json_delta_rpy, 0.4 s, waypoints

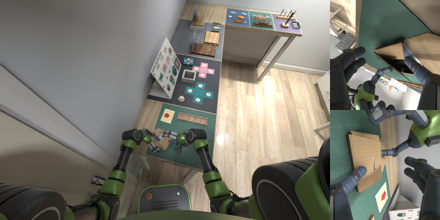R 442 -51 69, 36 80 -48, 20 44 87, 71, tips 0 -44 145, 12 44 147, -12 44 147. L 415 8 35, -26 -64 -72, 93 3 -37, 73, tips 0 46 145, 12 -44 147, -12 -44 147. Base. Camera 99 -6 956, 53 -4 -85, -8 -100 0

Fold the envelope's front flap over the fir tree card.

{"right": {"position": {"x": 4.4, "y": 5.1, "z": -5.9}, "rotation": {"roll": 0.1, "pitch": 0.0, "yaw": 0.0}, "grip": 0.59, "thumb": {"thumb_x": 0.0, "thumb_y": -2.1, "thumb_z": 0.6}, "index": {"index_x": 0.0, "index_y": 0.5, "index_z": 0.0}, "middle": {"middle_x": 0.0, "middle_y": 0.5, "middle_z": 0.0}}, "left": {"position": {"x": -2.8, "y": 0.0, "z": -6.2}, "rotation": {"roll": 0.3, "pitch": 1.5, "yaw": -0.1}, "grip": 0.64, "thumb": {"thumb_x": 0.0, "thumb_y": 7.7, "thumb_z": 0.4}, "index": {"index_x": 0.0, "index_y": 0.4, "index_z": 0.2}, "middle": {"middle_x": 0.0, "middle_y": 0.4, "middle_z": 0.2}}, "base": {"forward": 0.1, "left": 0.0, "turn_left": 0.0}}
